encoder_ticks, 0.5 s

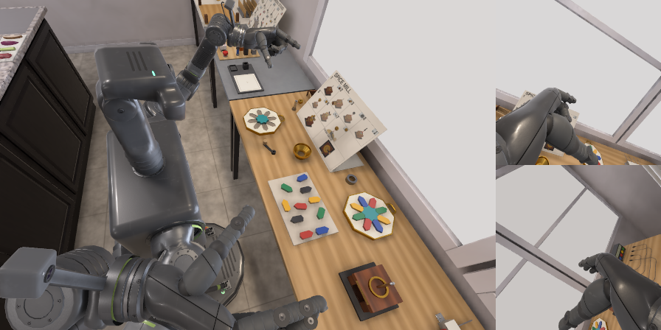R joints 82 131 21 144 110 -82 152, 142 -299 1436, 97 26 3, 26 -97 -2, 96, tips 15 -12 123, 21 106 124, 4 106 125, -13 107 122, -28 104 102. L joints 49 59 3 120 80 -66 79, 443 251 1332, 36 -88 -32, -93 -31 -21, 72, tips 15 12 123, 15 -106 124, 6 -44 74, -10 -40 66, -21 -39 60. Torso joints 320. Base. Camera 76 -338 1695, 25 52 -82, 93 -35 6
2982,3538,2287,3681,3301,1116,3782,96,15,-12,123,21,106,124,4,106,125,-13,107,122,-28,104,102,2608,2722,2077,3412,2963,1302,2947,72,15,12,123,15,-106,124,6,-44,74,-10,-40,66,-21,-39,60,320,0,0,2048

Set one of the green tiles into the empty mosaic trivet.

2978,3543,2294,3680,3306,1118,3784,96,15,-12,123,21,106,124,4,106,125,-13,107,122,-28,104,102,2603,2724,2084,3410,2968,1302,2943,72,15,12,123,16,-106,124,6,-44,74,-10,-40,66,-22,-39,59,320,27,-37,2068
